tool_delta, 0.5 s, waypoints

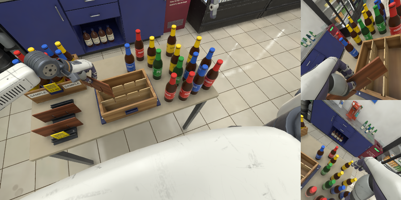R 157 222 460, 0 100 0, -35 0 94, 96, tips 15 -12 123, 21 106 124, 4 106 125, -13 107 122, -28 104 102. L -271 520 402, 3 100 2, -48 4 -88, 0, tips 15 -39 124, 23 -54 125, 6 -53 125, -10 -42 56, -22 -42 51. Base. Head -20 61. Camera 745, 0 87 49, 100 0 0

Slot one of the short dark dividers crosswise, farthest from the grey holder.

R500500500 L577430503502502542501t501486495i499507497m499508496r500499500l500500500 B500500500
